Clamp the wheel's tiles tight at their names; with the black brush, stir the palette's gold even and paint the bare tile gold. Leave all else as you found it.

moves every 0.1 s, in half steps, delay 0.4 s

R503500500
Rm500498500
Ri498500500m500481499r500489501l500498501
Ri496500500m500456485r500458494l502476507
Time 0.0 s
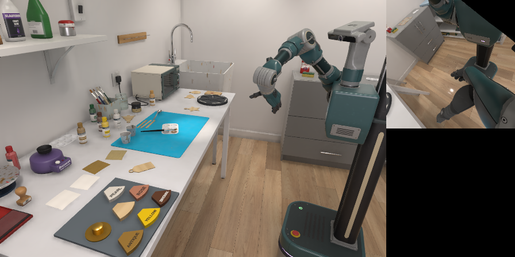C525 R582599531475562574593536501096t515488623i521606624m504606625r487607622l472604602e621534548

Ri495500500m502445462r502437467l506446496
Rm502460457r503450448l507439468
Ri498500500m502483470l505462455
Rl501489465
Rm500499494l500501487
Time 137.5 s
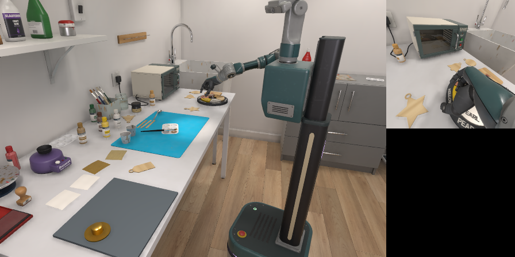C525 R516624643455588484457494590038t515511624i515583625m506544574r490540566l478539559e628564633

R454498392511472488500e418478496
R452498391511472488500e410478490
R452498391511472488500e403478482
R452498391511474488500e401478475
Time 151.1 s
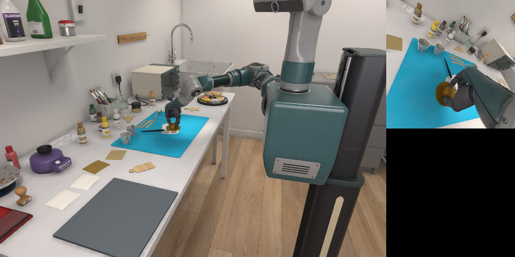C525 R479622518500600500428500569014t515527624i515566625m507545563r490543556l478542551e574568536

B500466496
B500463496
B500459496
B499456495
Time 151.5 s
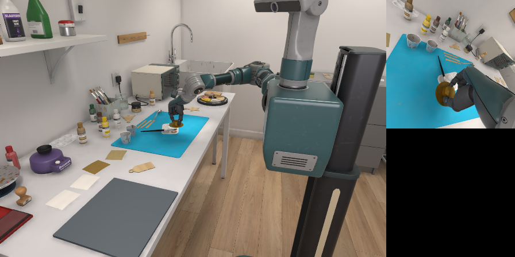C525 R482622527500600500428500570014t515527624i515566625m507545563r490543556l478542551e577568543

B499454495
B500452494
B500450495
B500448494
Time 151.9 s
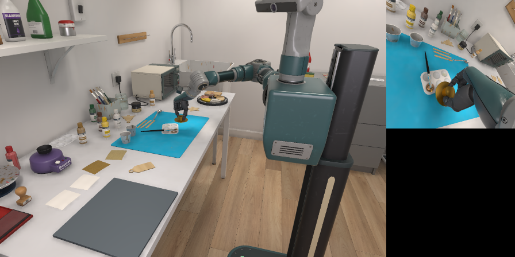C525 R488622546500600500429500570014t515527624i515566625m507545563r490543556l478542551e584568563

B499447494
B499446494
B499445494
B500444494
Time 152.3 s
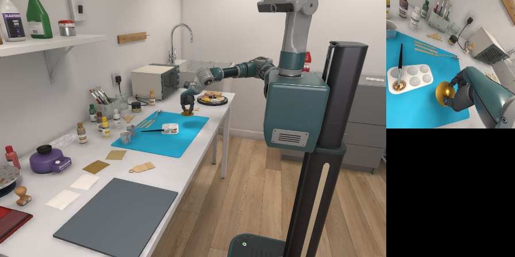C525 R495622567500600500430500572014t515527624i515566625m507545563r490543556l478542551e592568583

B500444494
B500445494
B500446494
B500447494
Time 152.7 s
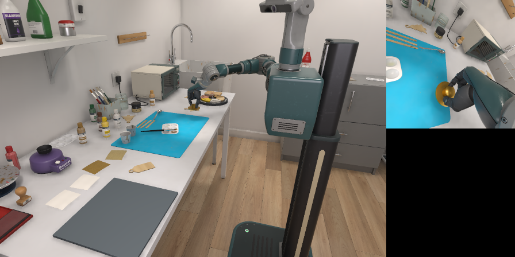C525 R503622588500600500431500573014t515527624i515566625m507545563r490543556l478542551e599568600

B499448494
B499450494
B500452495
B500454495
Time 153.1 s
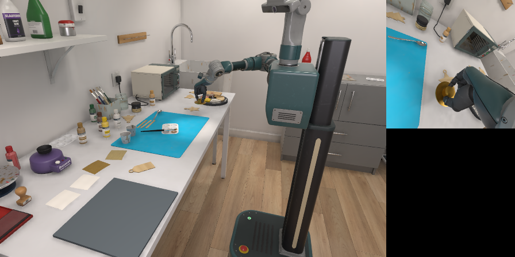C525 R513622615500600500433500574014t515527624i515566625m507545563r490543556l478542551e610568627

B500457496
B500460496
B500463496
B500466496
